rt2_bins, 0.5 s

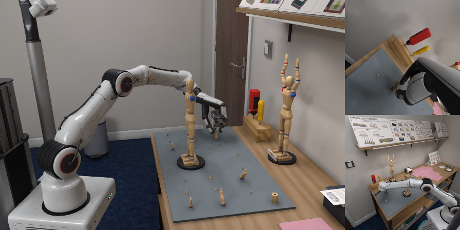R 584 559 61, 17 -36 -92, 97 25 8, 7, tips 21 46 177, 22 87 178, 9 62 106, -14 57 94, -30 56 85. Camera 626 -925 697, -16 92 -35, 99 16 -3

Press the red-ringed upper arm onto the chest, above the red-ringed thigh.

0 128 128 110 128 128 128 242 128 128 128 128 128 128 128 128 128 128 128 128 128 128 128
